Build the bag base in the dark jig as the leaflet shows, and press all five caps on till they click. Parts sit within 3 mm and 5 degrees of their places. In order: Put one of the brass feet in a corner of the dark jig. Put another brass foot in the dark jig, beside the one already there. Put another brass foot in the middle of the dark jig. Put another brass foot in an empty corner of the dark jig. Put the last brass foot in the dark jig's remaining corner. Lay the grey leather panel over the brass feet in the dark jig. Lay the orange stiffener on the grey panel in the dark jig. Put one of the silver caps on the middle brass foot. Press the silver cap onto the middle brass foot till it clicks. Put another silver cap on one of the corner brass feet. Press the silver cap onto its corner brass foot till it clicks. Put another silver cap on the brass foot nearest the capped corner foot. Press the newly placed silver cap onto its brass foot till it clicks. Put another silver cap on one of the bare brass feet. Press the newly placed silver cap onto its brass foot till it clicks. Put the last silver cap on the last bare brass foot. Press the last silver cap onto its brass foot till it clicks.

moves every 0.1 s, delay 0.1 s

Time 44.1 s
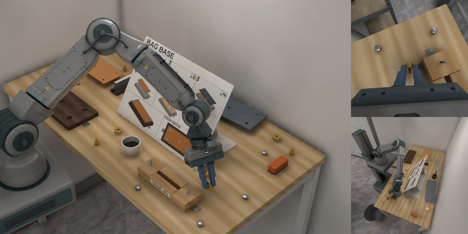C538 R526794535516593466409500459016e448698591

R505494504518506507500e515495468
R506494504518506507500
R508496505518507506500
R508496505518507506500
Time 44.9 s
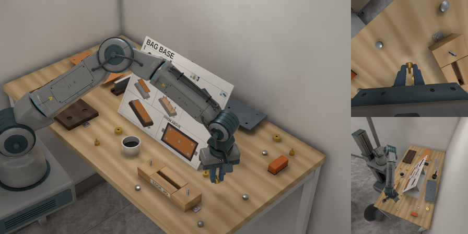C538 R532790539496599516403500476016e460697565

R509501506519507503500
R510502505519506503500
R510503505519506503500
R510503504519507502500
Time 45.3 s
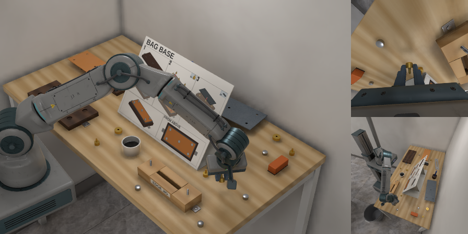C538 R536791541494591542401500485016e465702552

R509503504519507502500
R508504504519507501500
R507505505519507501500
R507505504519507500500
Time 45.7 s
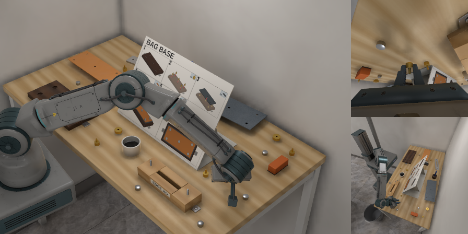C538 R539792543497576565400500495016e469709540

R506505503518506500500
R505507503517506499500
R503511503513505499500
R502516501507503500500e505517494
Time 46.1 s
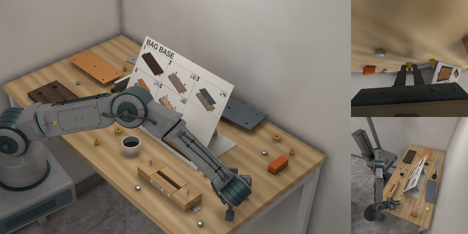C538 R542795544504557582400501504016e472716531

R500515500
R500508500
R499505500499500500500
hold
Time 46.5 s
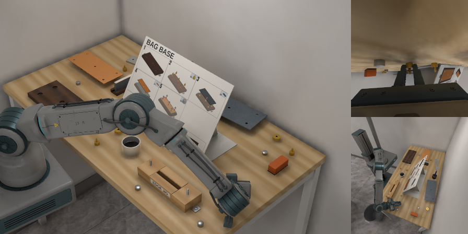C538 R542798544505553585400501505016e473721529

hold
R500503499
R500500499499500501519
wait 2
R499499500
